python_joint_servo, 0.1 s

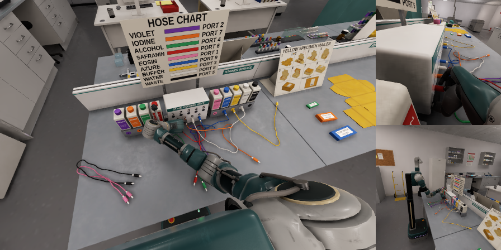R joints 27 -1 -43 71 -34 -104 141, 573 -81 851, 51 -16 -84, -15 -98 10, 12, tips 17 28 107, 18 66 107, 6 44 72, -10 41 64, -21 39 58. Torso joints 803. Base. Head -15 56. Camera 122 -20 1512, 54 -14 -83, -26 -97 0
arm.servo_j([0.464, -0.012, -0.745, 1.248, -0.599, -1.815, 2.453])
arm.gripper.move(0.012)
arm.move_thumb(0.017, 0.028, 0.107)
arm.move_index(0.018, 0.066, 0.107)
arm.move_middle(0.006, 0.044, 0.072)
arm.move_ring(-0.010, 0.041, 0.064)
arm.move_little(-0.021, 0.039, 0.058)
torso.move(0.803)
base.move(0.000, 0.000, 0.000)
head.move(-0.262, 0.978)

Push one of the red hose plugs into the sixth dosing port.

arm.servo_j([0.452, -0.001, -0.747, 1.318, -0.607, -1.861, 2.421])
arm.gripper.move(0.013)
arm.move_thumb(0.017, 0.028, 0.106)
arm.move_index(0.017, 0.067, 0.107)
arm.move_middle(0.006, 0.044, 0.074)
arm.move_ring(-0.010, 0.041, 0.066)
arm.move_little(-0.021, 0.039, 0.060)
